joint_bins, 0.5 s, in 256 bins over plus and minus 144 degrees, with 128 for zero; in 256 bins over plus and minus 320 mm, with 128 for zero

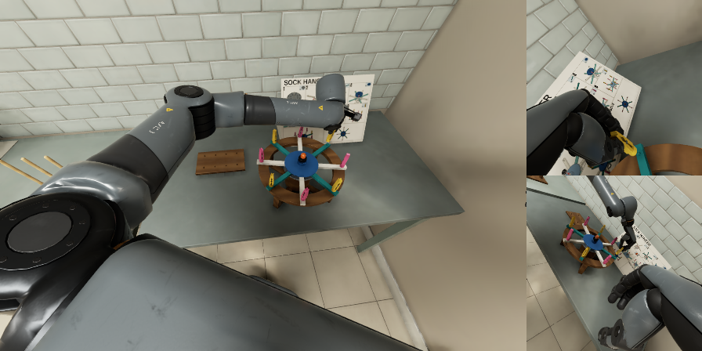R joints 56 130 -56 116 149 -60 -56, 421 -419 1152, 1 0 -100, 62 79 0, 38, tips 17 20 124, 26 74 124, 6 74 124, -13 40 67. L joints 77 32 -78 78 52 -54 56, 707 -36 1001, 4 -2 -100, -95 32 -4, 0, tips 16 -38 123, 24 -58 126, 6 -47 121, -14 -43 56. Torso joints 700. Base. Camera 118 25 1444, 55 20 -81, 35 -94 0

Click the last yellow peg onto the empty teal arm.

128 128 128 128 128 128 128 101 128 128 128 128 128 128 128 128 128 128 128 128 125 130 129 131 124 132 131 0 128 128 128 128 128 128 128 128 128 128 128 128 128 128 128 128
